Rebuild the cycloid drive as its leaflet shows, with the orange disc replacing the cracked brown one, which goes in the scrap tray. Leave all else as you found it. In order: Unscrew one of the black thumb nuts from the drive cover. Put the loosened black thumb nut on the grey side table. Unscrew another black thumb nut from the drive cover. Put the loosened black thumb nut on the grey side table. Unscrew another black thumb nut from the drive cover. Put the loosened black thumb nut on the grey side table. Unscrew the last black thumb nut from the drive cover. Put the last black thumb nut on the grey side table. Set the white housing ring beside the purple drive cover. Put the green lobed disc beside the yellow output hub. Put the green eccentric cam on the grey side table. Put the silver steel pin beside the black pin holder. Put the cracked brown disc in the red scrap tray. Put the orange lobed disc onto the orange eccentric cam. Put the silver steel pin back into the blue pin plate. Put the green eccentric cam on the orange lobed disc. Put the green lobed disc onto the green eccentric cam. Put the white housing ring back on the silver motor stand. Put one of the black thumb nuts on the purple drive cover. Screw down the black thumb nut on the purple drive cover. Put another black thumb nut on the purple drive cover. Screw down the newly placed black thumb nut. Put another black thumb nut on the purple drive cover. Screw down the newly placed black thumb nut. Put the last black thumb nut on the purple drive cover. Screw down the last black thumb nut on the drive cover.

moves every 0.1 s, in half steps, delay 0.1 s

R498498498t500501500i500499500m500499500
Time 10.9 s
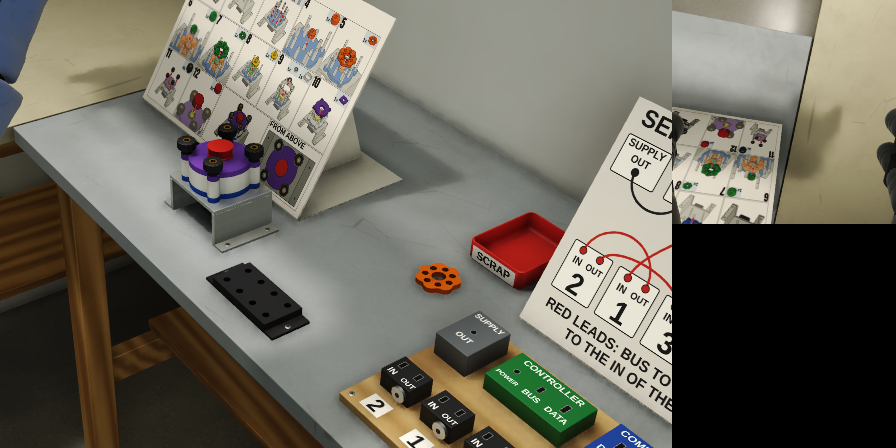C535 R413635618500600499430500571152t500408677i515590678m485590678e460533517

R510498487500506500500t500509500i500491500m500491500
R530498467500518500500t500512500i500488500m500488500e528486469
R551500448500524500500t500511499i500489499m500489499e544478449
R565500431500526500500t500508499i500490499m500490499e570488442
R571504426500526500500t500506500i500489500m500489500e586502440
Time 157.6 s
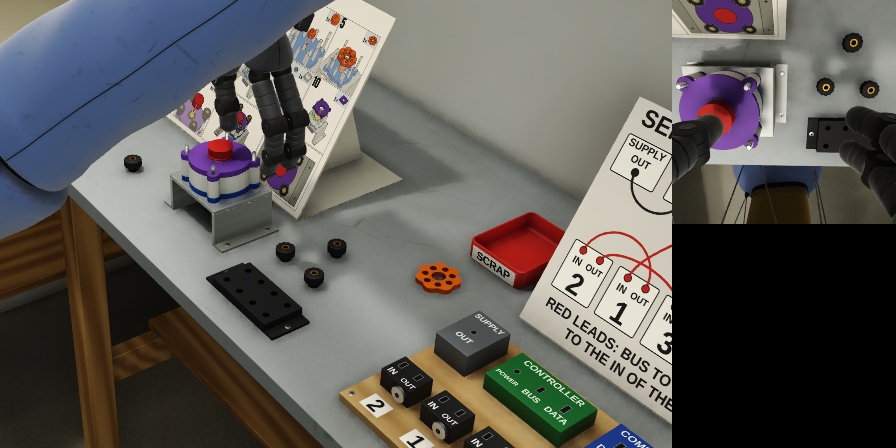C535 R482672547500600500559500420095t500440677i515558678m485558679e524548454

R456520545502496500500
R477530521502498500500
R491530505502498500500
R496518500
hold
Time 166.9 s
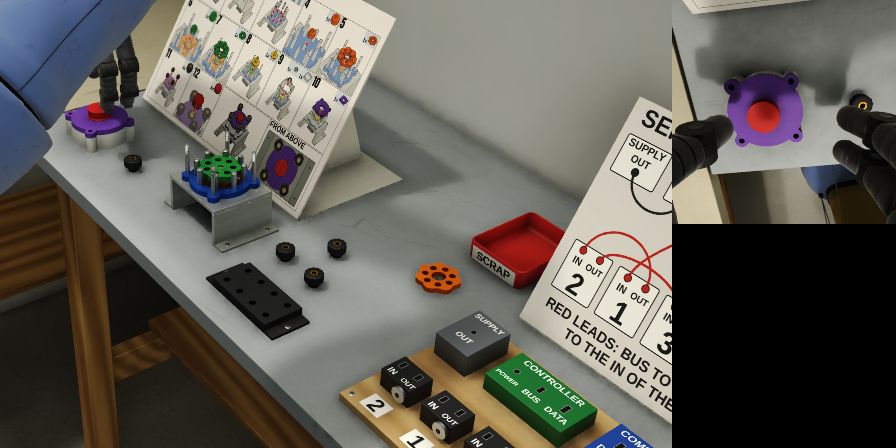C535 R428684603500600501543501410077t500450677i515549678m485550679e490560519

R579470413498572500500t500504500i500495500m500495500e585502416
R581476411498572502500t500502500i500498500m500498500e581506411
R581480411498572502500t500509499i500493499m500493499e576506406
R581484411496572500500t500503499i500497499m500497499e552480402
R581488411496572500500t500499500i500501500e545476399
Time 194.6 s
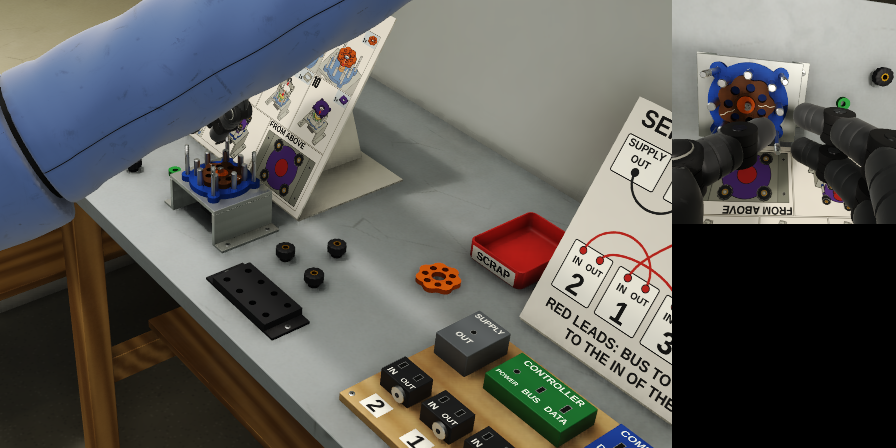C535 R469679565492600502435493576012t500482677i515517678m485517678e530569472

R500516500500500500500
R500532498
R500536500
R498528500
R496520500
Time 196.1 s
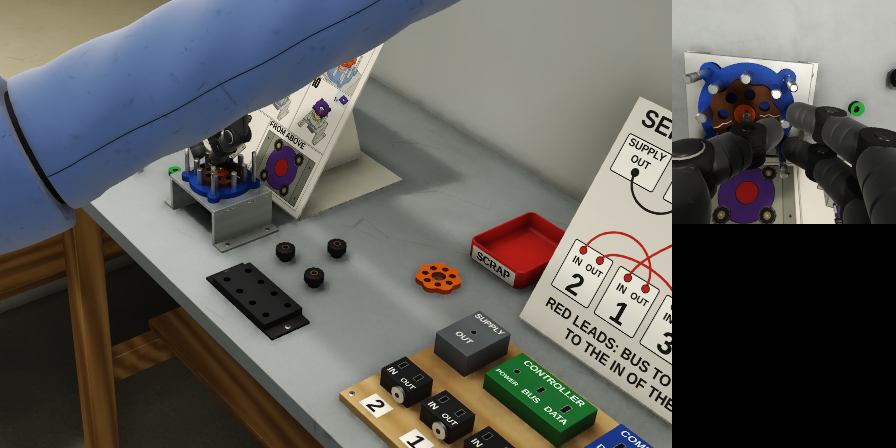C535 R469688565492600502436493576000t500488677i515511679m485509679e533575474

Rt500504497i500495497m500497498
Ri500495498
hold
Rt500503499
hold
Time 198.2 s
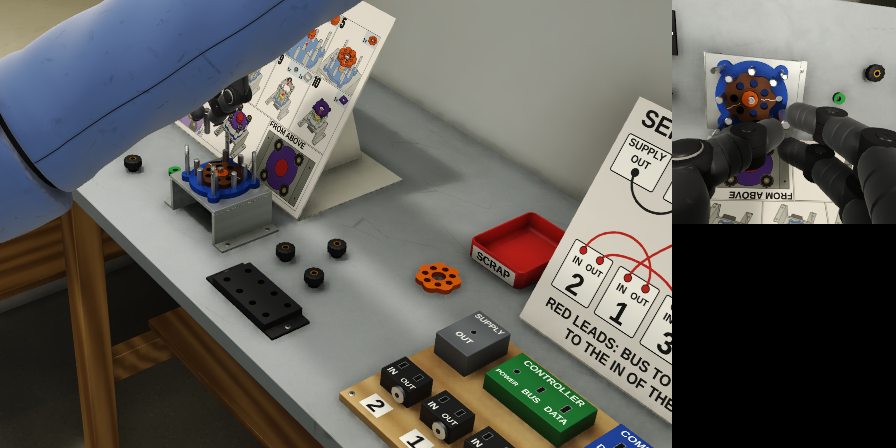C535 R469673565492600503436493576000t500489676i515511678m485506677e527561469

R499484492500514500500
R504484480502516500500
R510488469500518500500
R518492454500520500500
R526498439500520500500e524508432
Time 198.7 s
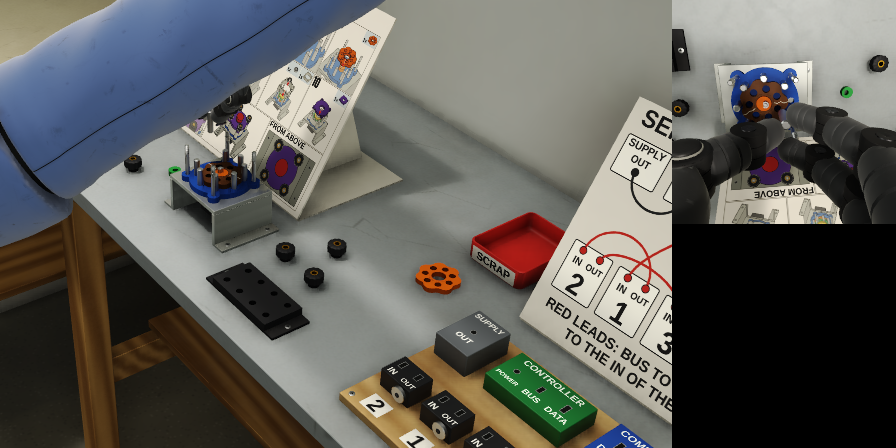C535 R471670560492600504447492584000t500489676i515511678m485506677e529561464

R534506418500518500500e529514411
R540512402500518500500e533524395
R543522396500520500500e534532389
R543530398498520500500e531538391
R540542402498518500500e527546396
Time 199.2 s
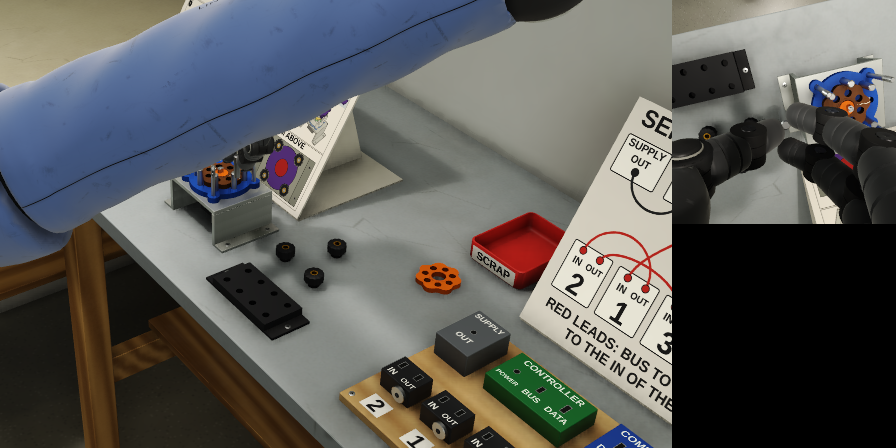C535 R483674535493600507464491593000t500489676i515511678m485506677e537566438

R537550412498518500500e524550404
R528554433498520500500e521550428
R518556454498518500500e515544456
R507548477498514498500
R501534492500512498500
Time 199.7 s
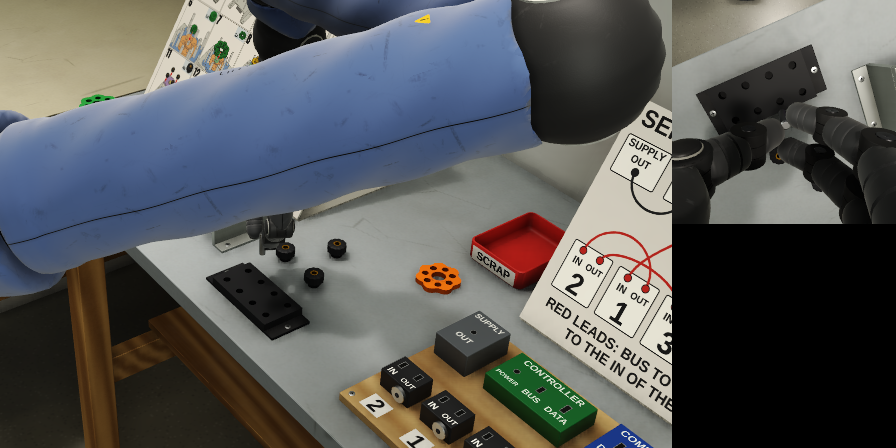C535 R491689517494600507480491598000t500489676i515511678m485506677e543578417

R498518500
R496504498500502500500
hold
hold
R495510505
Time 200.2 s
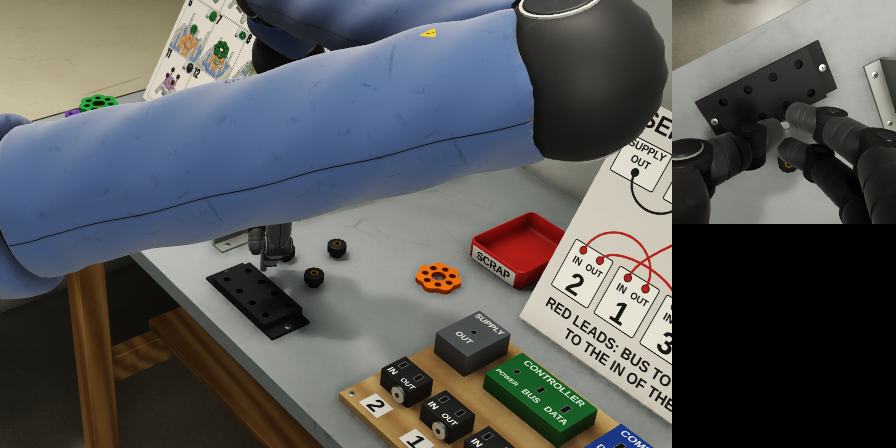C535 R491693516494600508484491598000t500489676i515511678m485506677e544581416

R493520511
R493522509
R496516503
R496506500
hold
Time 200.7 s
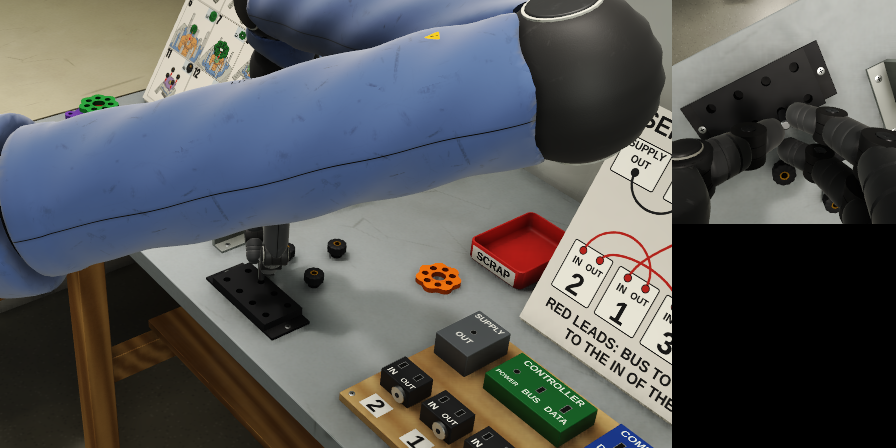C535 R491698518494600508484492598000t500489676i515511678m485506677e545583420

hold
R498498500
hold
R498500500i500494498
R498502500
R498506500
R498506500
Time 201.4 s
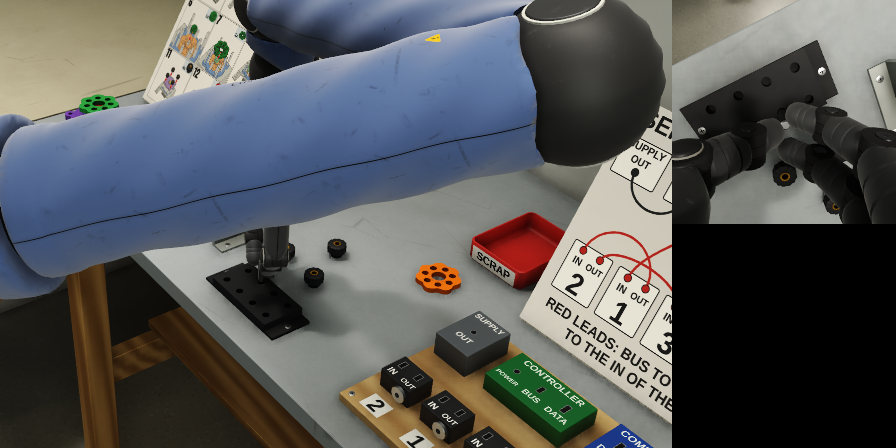C535 R491698517494600508484491598000t500489676i515510678m485506677e545584420

R496504500
R496500500
hold
hold
R498502500
R498506500t500502500i500496499
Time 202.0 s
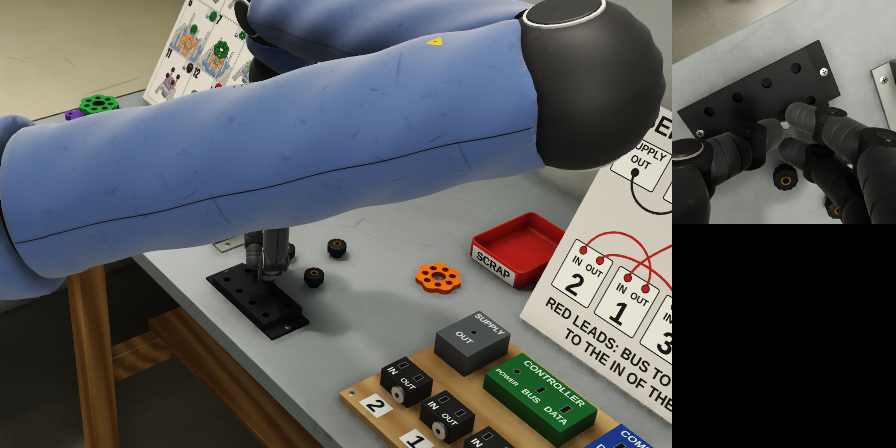C535 R490700517494600508484491598000t500489676i515510678m485506677e546585420

Rt500501500i500499500
Rt500499500i500501500m500501500
Rt500498499i500502499m500503500
Rt500497499i500503499m500504500
Rt500496500i500504500m500505500
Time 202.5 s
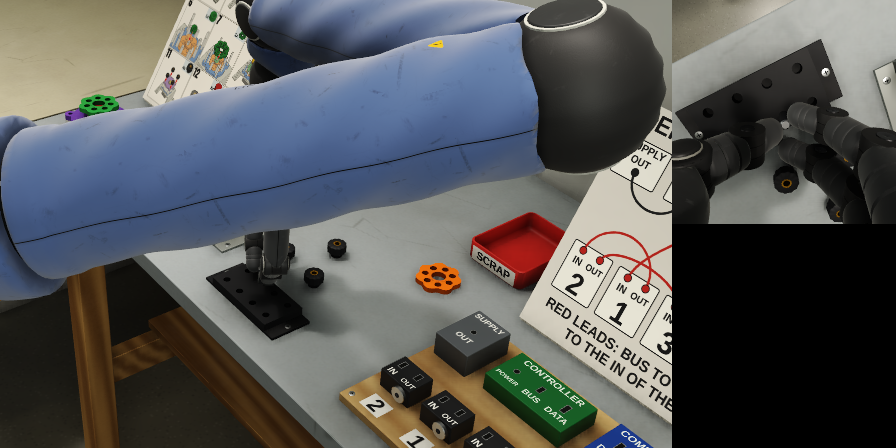C535 R491701517494600508484491598000t500487676i515512678m485507677e546586420

Rt500496501i500504501m500507501
Ri500503500m500506501
Rm500505501
R496496500t500499500
R496492500
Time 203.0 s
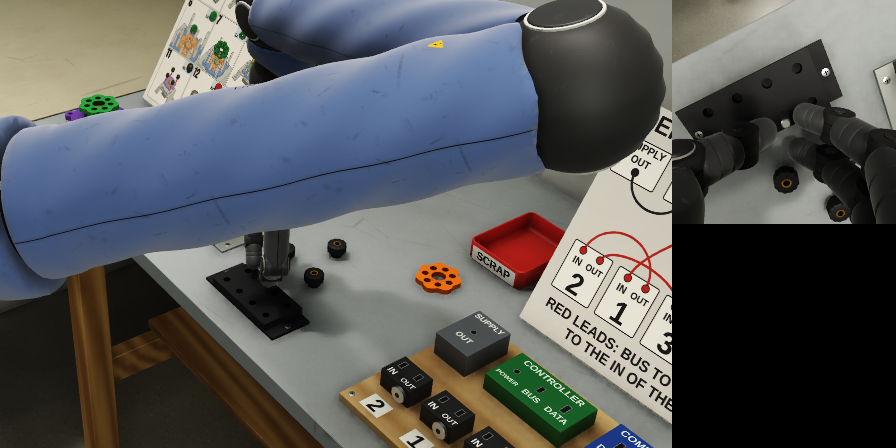C535 R491701517494600508484491598010t500483677i515516678m485515678e546586420

R498486500
R498480500e495488493
R496474502
R496466502500496498500
R496454503496472498500
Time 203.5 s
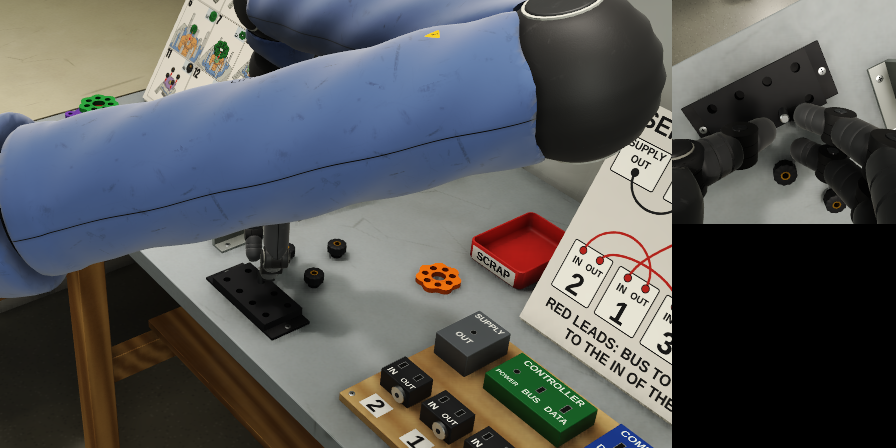C535 R490697517494600508484491598012t500482676i515517678m485516678e545583420

R495442507495444495500e484460514
R492426517495428493500e479444522
R487418521495422491500e474438529
R485428524495420491500e473440537
R485446524497426492500e476452535
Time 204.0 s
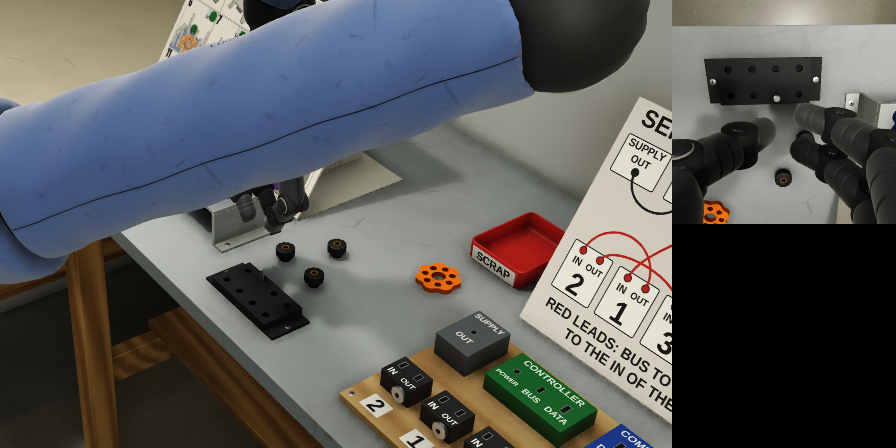C535 R489680520497600503438496578012t500482676i515517678m485516678e540570424

R490468517498454496500
R495488505498484498500
hold
hold
R496498500t500499500m500501500
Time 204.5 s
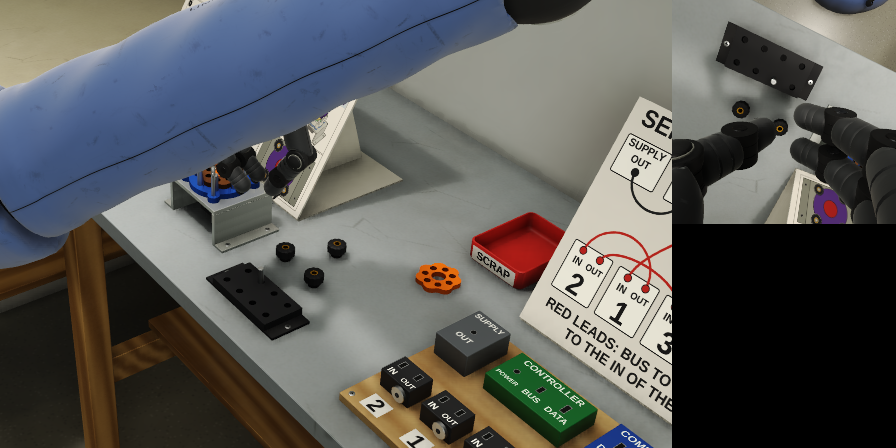C535 R488673523500600500414500551012t500482676i515517678m485516678e536562430

Rt500489504i500510504m500511504
Rt500467508i500534507m500535507
Rt500446505i500552504m500555504
Rt500441496i500560496m500555497
Rt500459493i500543493m500542493
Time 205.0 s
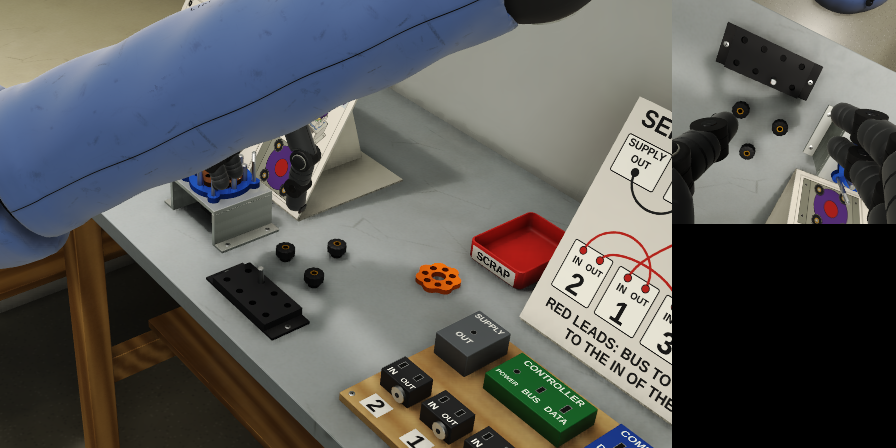C535 R488673523500600500414500551097t500439684i515558685m485559685e536562430

Rt500477493
hold
hold
R490496519500458500500t500504500i500496500m500497500
R482494536500418500500t500513500i500488500m500488500e494492535
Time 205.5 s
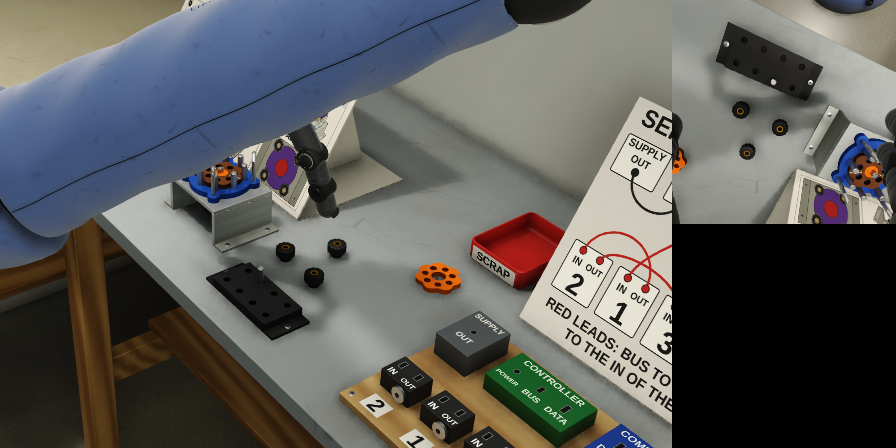C535 R488673524500600500412500548152t500407676i515590678m485590678e536562430

R478494546500404500500e489486543
R478494546500404498500t500510499i500490499m500491499e489486543
R479494542500404498500t500507499i500490499m500490499e487486543
R479494542500404500500t500507500i500489500m500490500e487488541
R479496544502404500500t500506500i500488500m500489500e487490541
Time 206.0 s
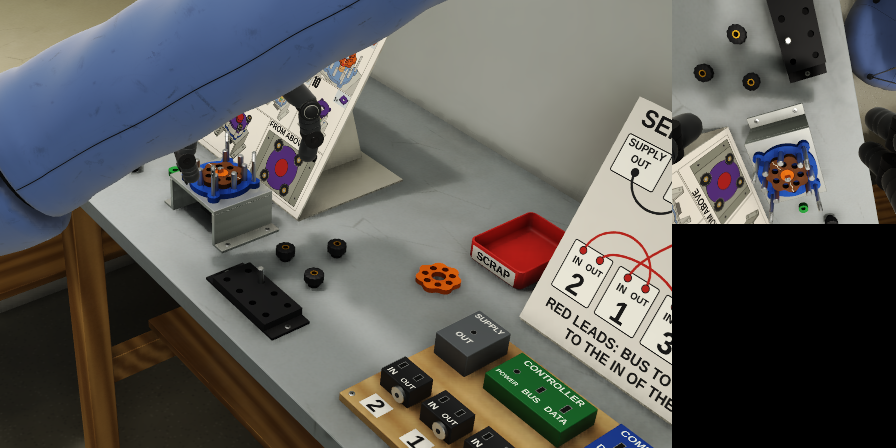C535 R483672536500600499408500460125t500424676i515572678m485572678e533558442

R479498544502404500500t500507500i500487500m500488500e487490541
R477500542500404500500t500507500i500488500m500489500e485490542
R477500543502404500500t500508500i500488500m500489500e483490542
R479502544502404498500t500508500i500488500m500488500e483490540
R479504542502404498500t500509500i500488495m500488499e483492542
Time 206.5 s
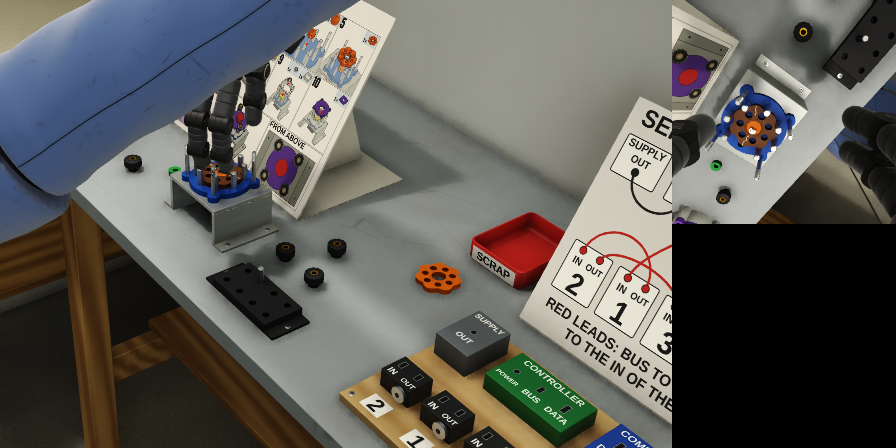C535 R477673548500600499477499403097t500435677i515553678m485556678e527554455

R479510542500404500500t500509500i500488489m500488493e483494542
R481516538500404500500t500510500i500494493m500489489e485496540
R484524528502416500500t500509500i500497494m500495492e490504533
R490530513502446500500t500512493m500498495
R496526503502474500500t500511490i500501500m500501500
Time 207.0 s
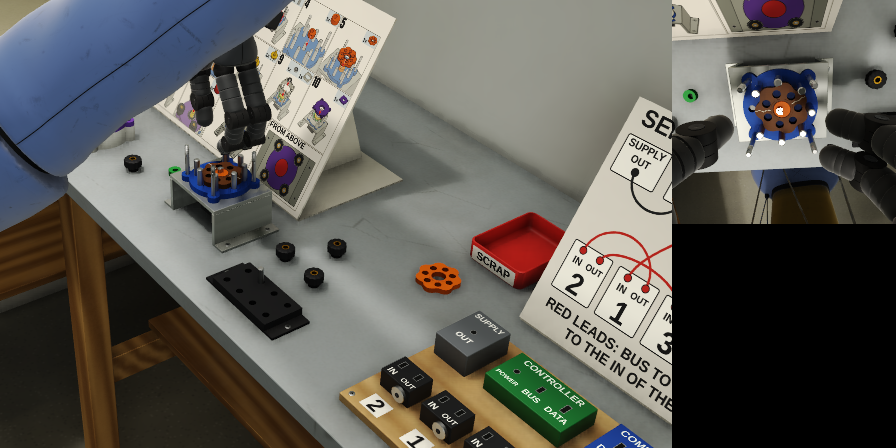C535 R473678557500600499557499418067t500450676i515539668m485539668e522551467

R498512500t500502501i500498499m500498498
R498502500t500498503i500500499m500500499
Rt500502495
Rt500505495i500499500m500499500
R498500500t500503493i500500501m500501500
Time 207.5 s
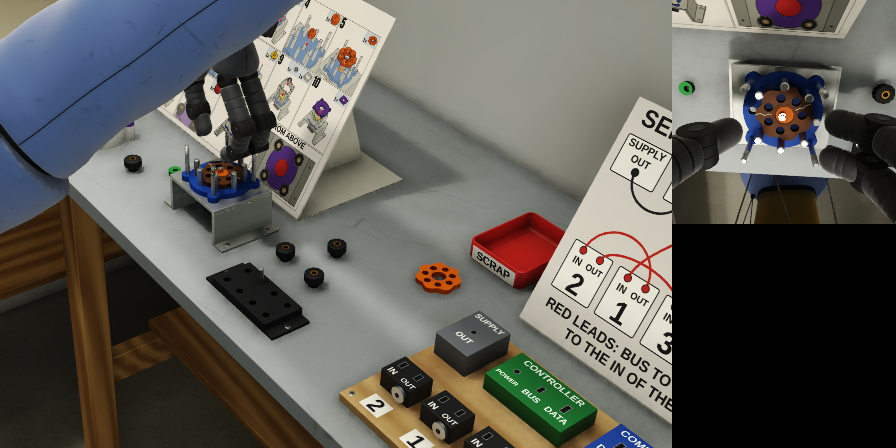C535 R473681557500600500562500422058t500458669i515539667m485539667e522553469

R498506498t500501497i500500501
R498514498t500500498i500501500m500501500
R498518500
R496520500
R496520500
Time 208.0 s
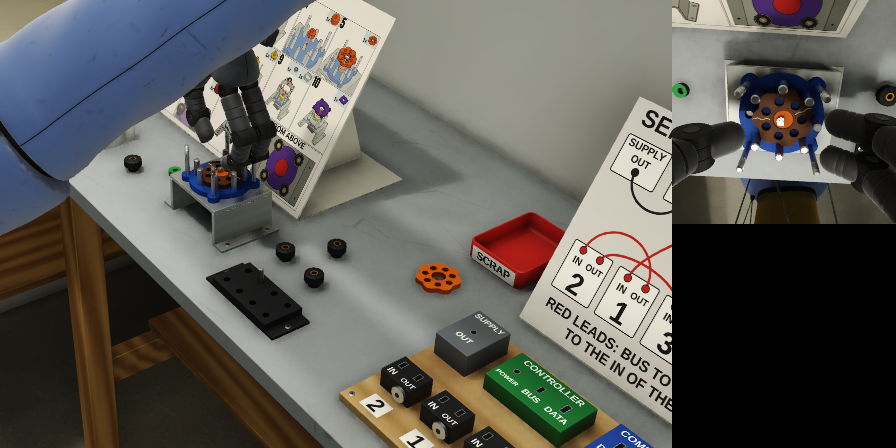C535 R473684557500600500562500422057t500460665i515539667m485539667e523555470

R496522500
R498522500
R498520500
R498516502
R496512502e501506506
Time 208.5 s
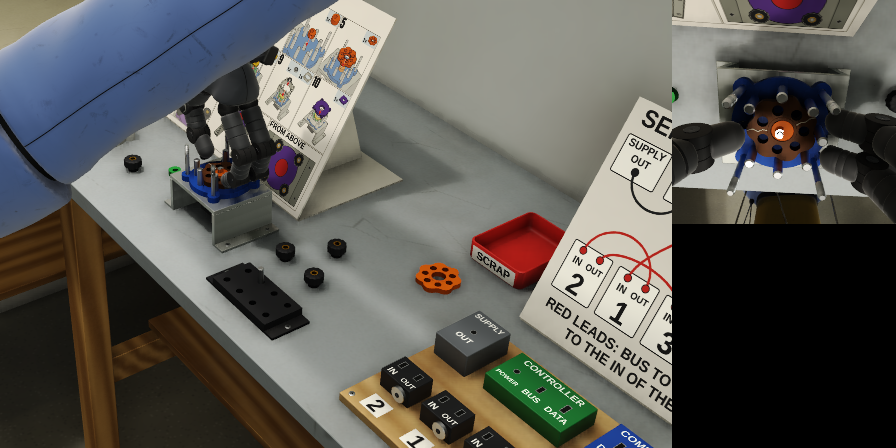C535 R473691557500600500562500422057t500459665i515539667m485539667e525559472

R496510500
R498508500
R498508500
R498506500
Rt500501499i500497496m500497496
Rt500505494i500494494m500495494
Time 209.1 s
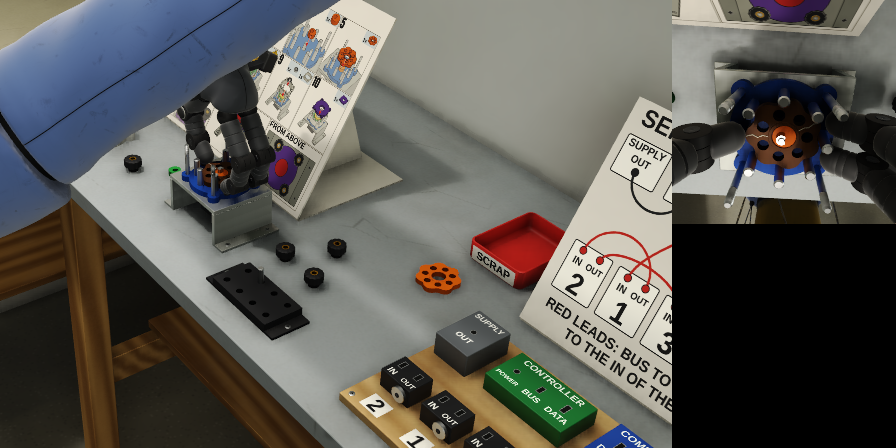C535 R473693557500600500562501422057t500460665i515539667m485539666e525560473

Rm500495494
R498502498i500496497m500496497
Rt500499503i500501500m500500501
Rt500500504i500500501m500499500
Rt500501503i500499500m500499500
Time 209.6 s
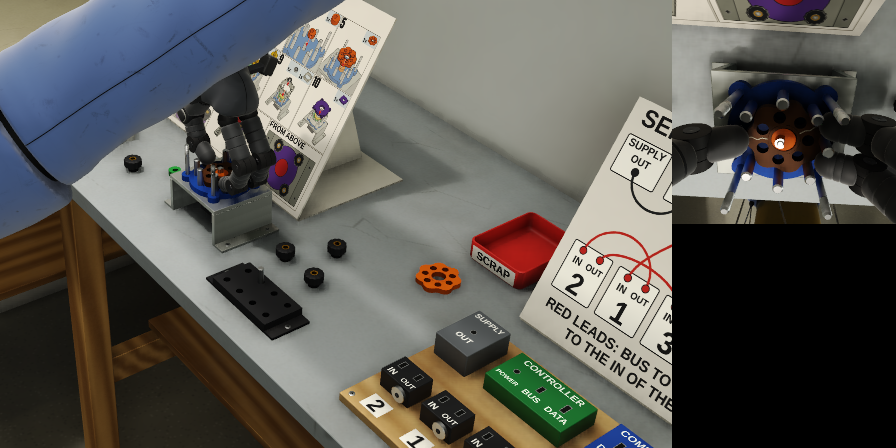C535 R473694557499600500562500422048t500463660i515534661m485534661e525561473

Rt500503500i500497498m500497498
Rt500504498
Rt500504497
hold
Rm500498500
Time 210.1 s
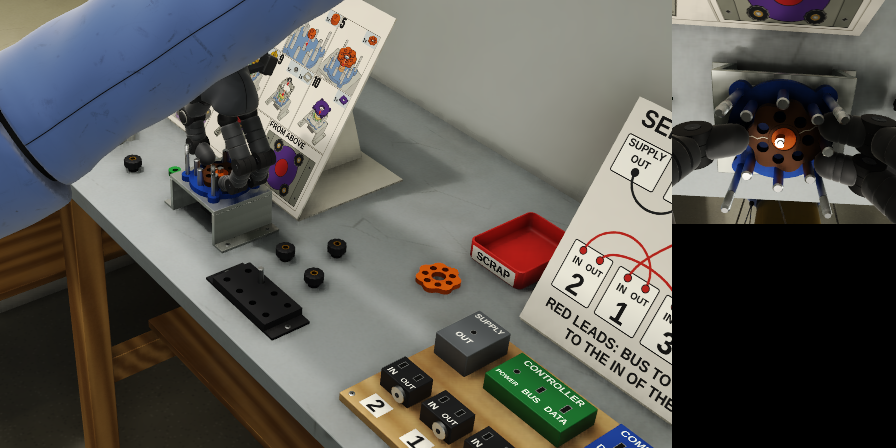C535 R473694557499600500562500422048t500463661i515533660m485534660e525561473

hold
hold
R498496500
R498494500
R498490500
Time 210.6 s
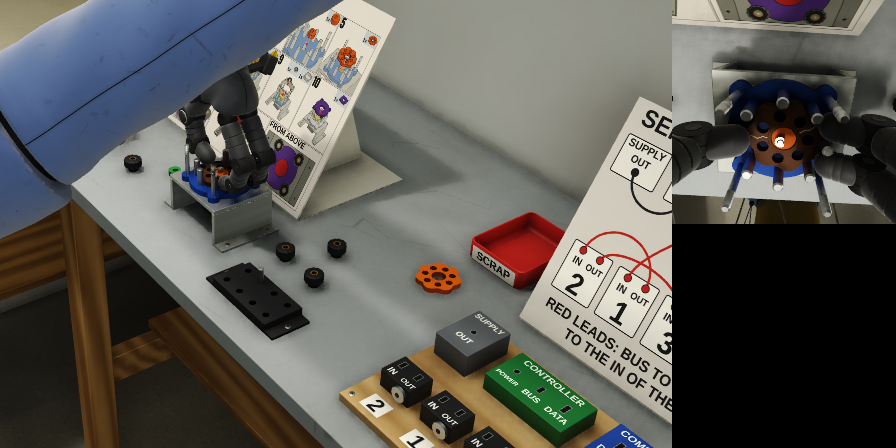C535 R473694557499600500562500422047t500464661i515533660m485533660e525560473

R498488500t500503498i500497500m500497499
R498484500
R498480500
R496476500
R496472502
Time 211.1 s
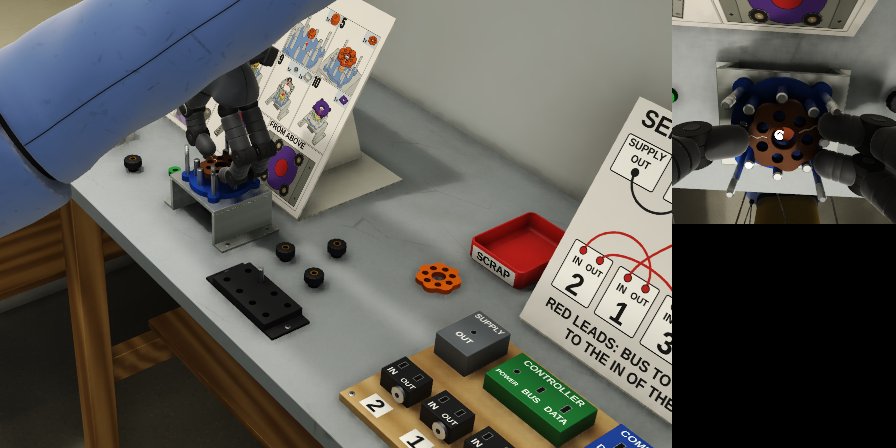C535 R473690557500600500562500422047t500463660i515533660m485533660e525559472

R498468502
R498466500
R496466500
R496468500
R498478500e493486495
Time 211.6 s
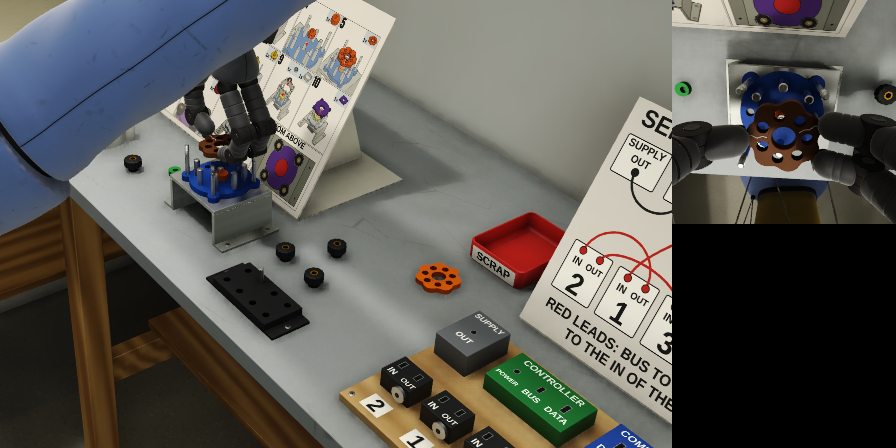C535 R473682557500600500562500422047t500463660i515533660m485533660e523555469

Re496494500
hold
hold
R498490500
R498482500500498500500
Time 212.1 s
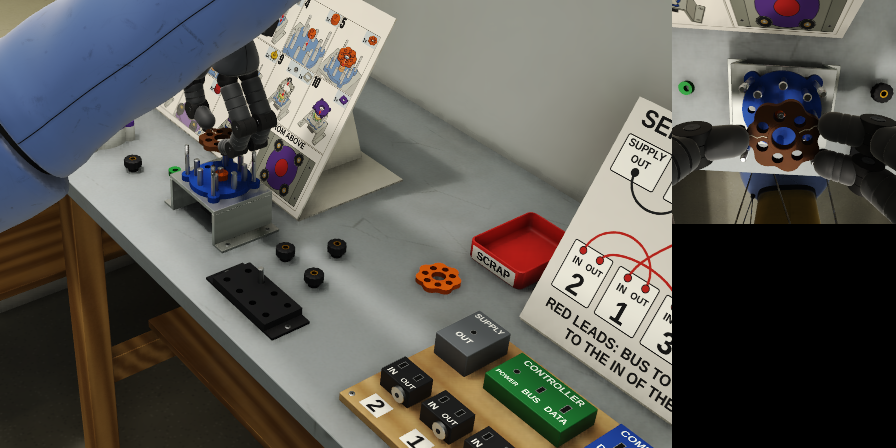C535 R473680557500600500562500422047t500463660i515533660m485533660e522553468

R507478495496490498500
R519478490495482495500
R538484483495478493500
R558490473495478493500
R581494464495476493500e505490460
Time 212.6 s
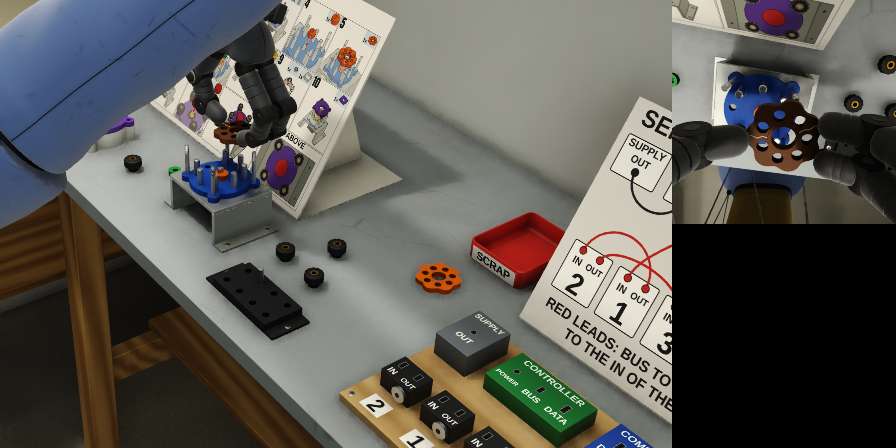C535 R480676554503600497572496431047t500463660i515533660m485533660e521549465

R600498460493476491500e508490455
R606500460493476491500e512498455
R609504465495476491500e513504459
R612506471495476489500e512504465
R612508475495476489500e511508473
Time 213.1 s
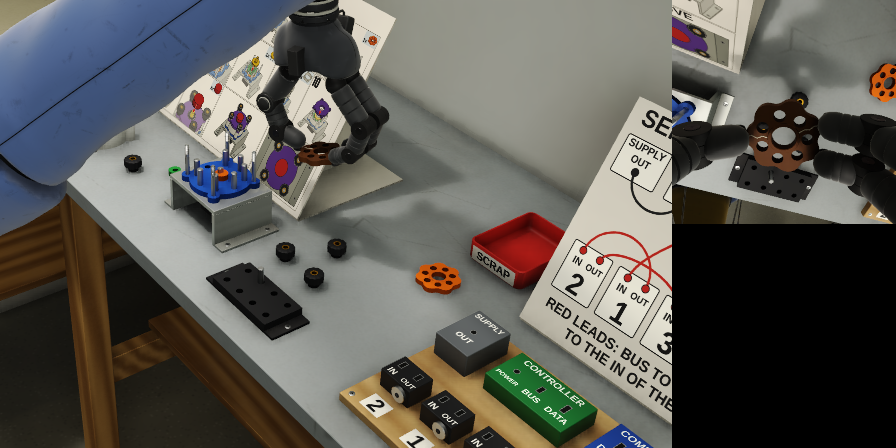C535 R509676544510599493586488450047t500463660i515533660m485533660e524547453

R613510481495478489500e513510479
R615512486497478490500e512512485
R614514492497476490500
R613516496497476488500
R613518502497476488500e533550490
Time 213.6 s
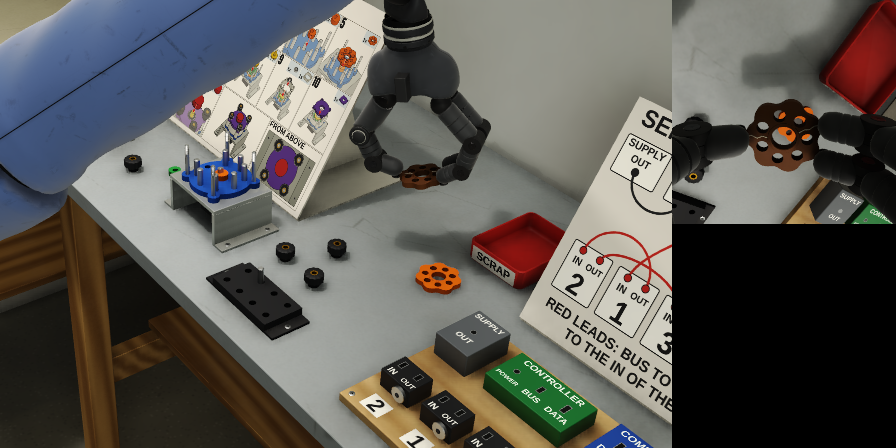C535 R541680540519598493593480470047t500463660i515533660m485533660e527550447

R612520508499476488500e535556492
R614526510499476488500
R607526515499476488500
R587528517499476488500e528550501
R567530514501476488500e531556494
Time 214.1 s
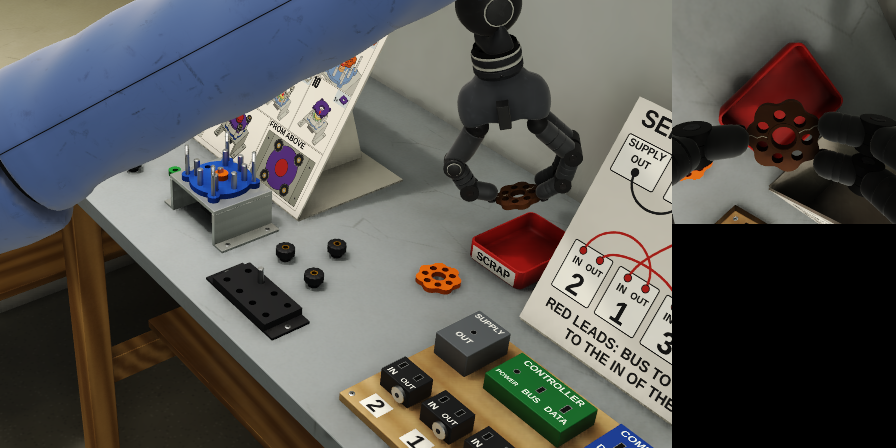C535 R571688543528596497596472492047t500463660i515533660m485533660e533560446

R541532509501480488500
R520528504501484490500
R502516504503490494500e506510501
hold
hold
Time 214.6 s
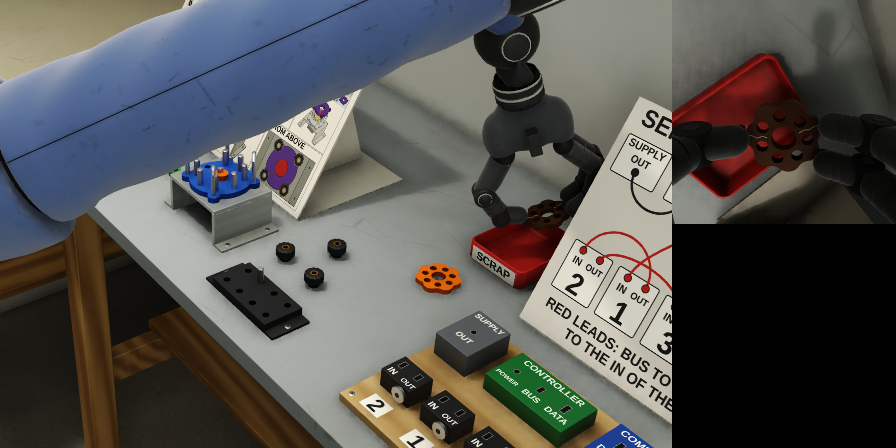C535 R580695544534594502594466506047t500463660i515533660m485533660e537567445

hold
R495514489m500498500
R494530481e520538484
R494536481500502500500e526554483
R495532489e519544492
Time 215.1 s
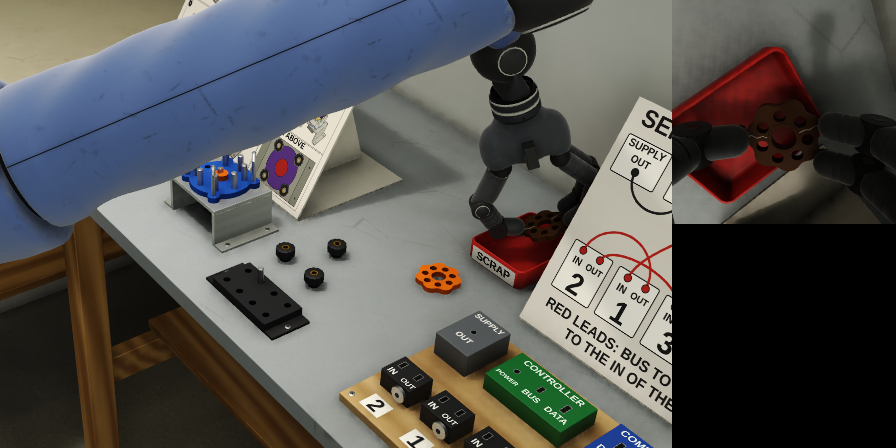C535 R579699542534594502594466506047t500464660i515533661m485533661e539570443

R496526498
R496516500
R496506500
hold
hold
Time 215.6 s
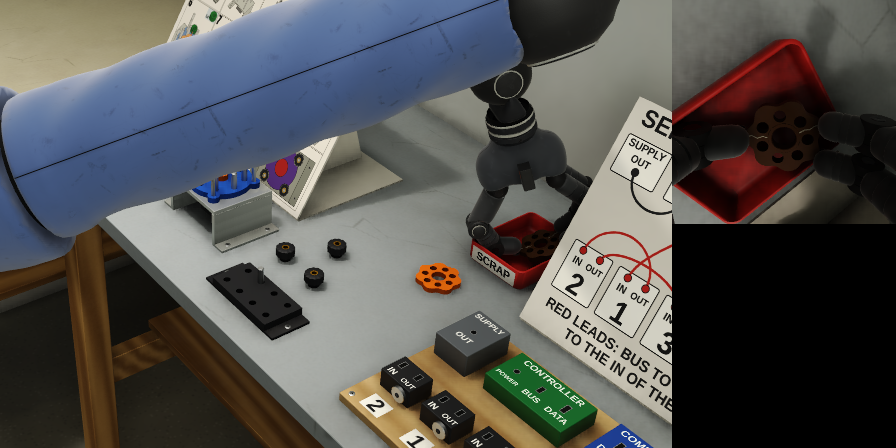C535 R579705541534594502594466505047t500464660i515533661m485533661e541576442

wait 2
Rt500502500i500499500m500499500
R498494500t500501500i500499500m500499500
Rt500499501i500502500m500502500
R498492500t500497505i500503502m500503502
R498488500t500496506i500505505m500505505
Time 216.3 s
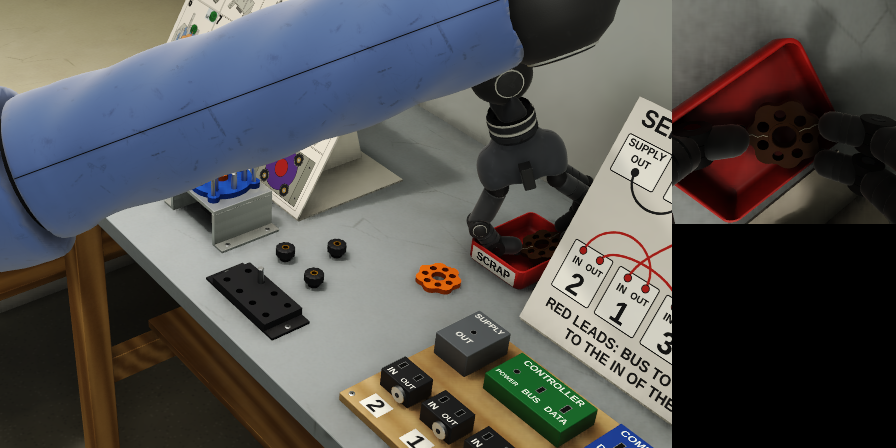C535 R579705541534594502594466505048t500463661i515534661m485534661e541576442

R498484500t500498503i500505505m500504505
R496482500i500502503
R496480500t500500499
R498472500
R494464499500504500500t500499500i500501501m500501501e494484503
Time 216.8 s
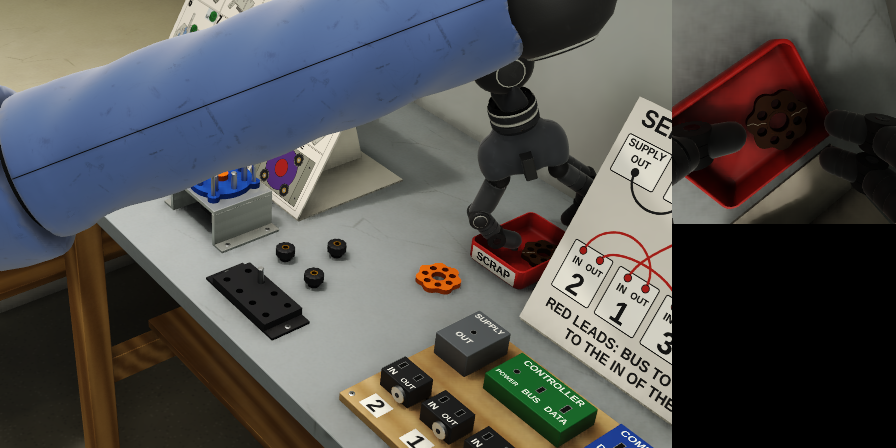C535 R579701541534594502594466505056t500460665i515539666m485539666e541574441

R479458493499522508500t500499501e491482509
R456458485500542518500i500501501e495490509
R429470473503552523500i500500501e501500492
R406484464505554523500e507508475
R394500457505554523500e513520459
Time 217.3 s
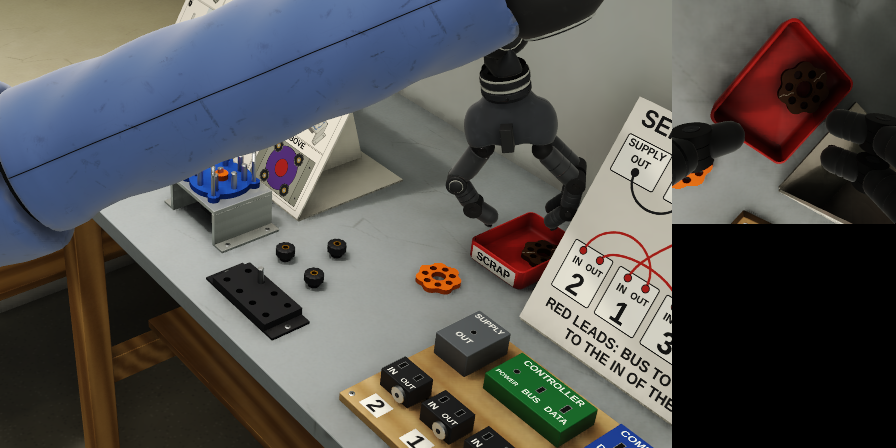C535 R567692536522598495594478475058t500459666i515540667m485540667e539569440

R396510457507554523500e516530450
R416522466510556521500e521542444
R438532476512552520500e523550446
R465538488508534515500
R487534494505516509500
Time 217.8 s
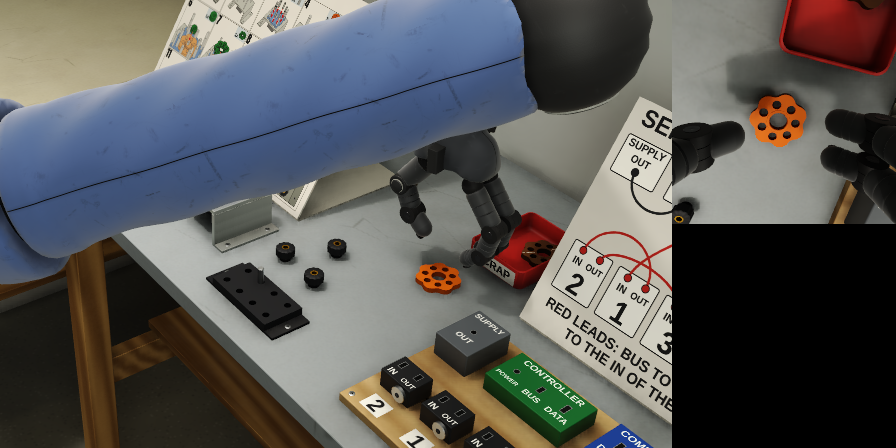C535 R546698527503600499573497432058t500459666i515539668m485540667e543577426

R494520499
hold
hold
hold
R496514498500502500500
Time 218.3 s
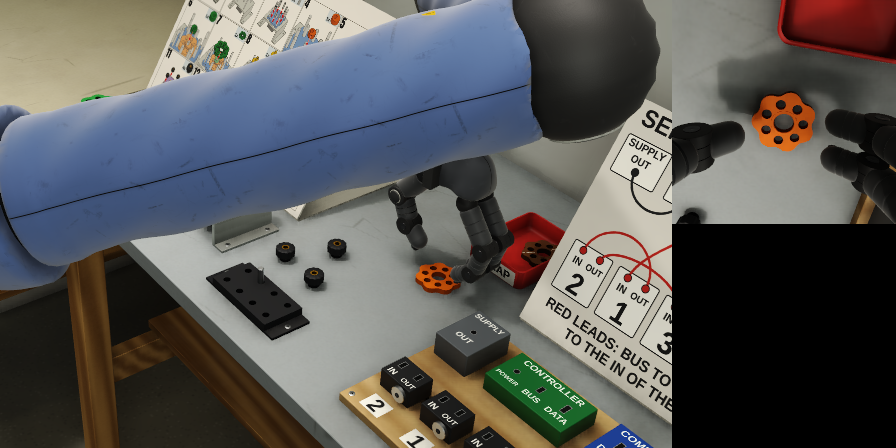C535 R545702527500600500571500429058t500459666i515539668m485540667e545581424

R496528498
R496530498500502500500
R496524500
R498516500
R498510500
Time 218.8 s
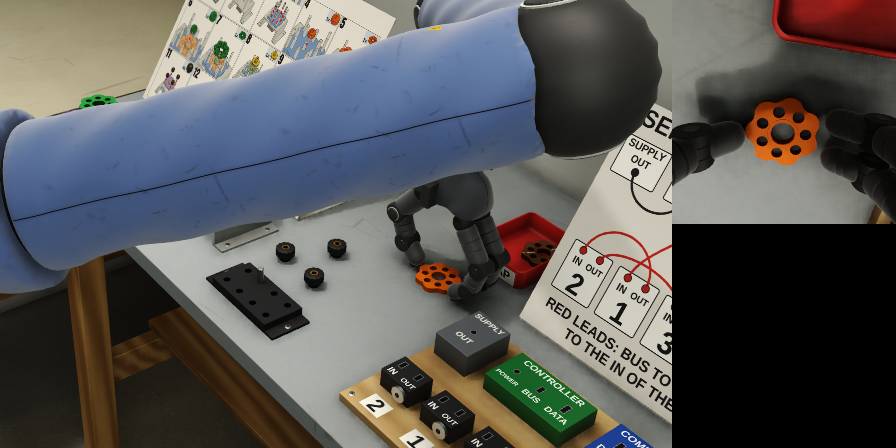C535 R545709527500600500570500428058t500459666i515539668m485540667e546585424

R498506500
hold
Rt500504495i500495493m500494493
Rt500505493
Ri500495494
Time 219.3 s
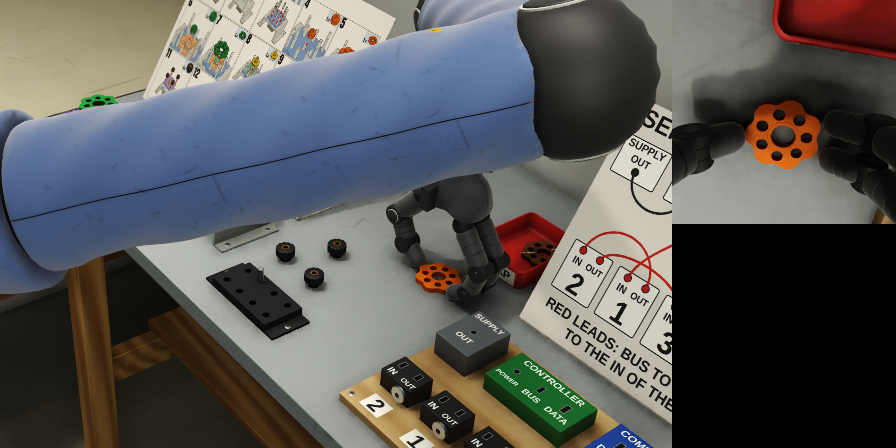C535 R545710527500600500570500428052t500462663i515536664m485536663e546585424

R496498500t500501499i500496498m500501500
Rt500498505i500500501m500499500
Rt500500505i500499501m500498500
hold
Rt500504498i500498498m500497498
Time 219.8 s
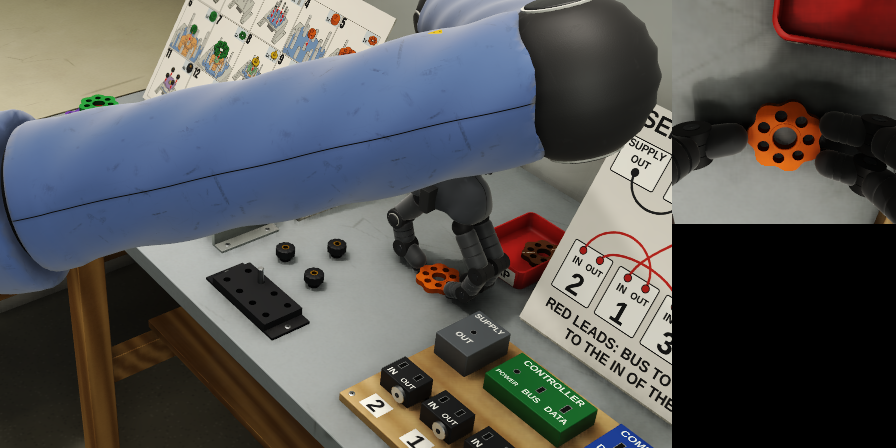C535 R545710527500600500570500428049t500462663i515534661m485534661e546586425

hold
Rt500504497i500497499m500497499
hold
R498494500
R498488500
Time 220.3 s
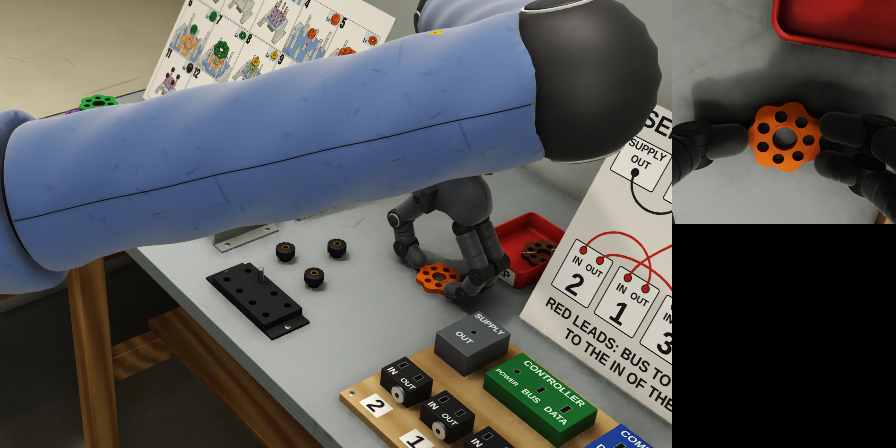C535 R545710527500600500570500428048t500463661i515534661m485534660e546586425

R498482500
R496476500t500503498m500497499
R496464500e494484499
R498452502e490474497
R483440508
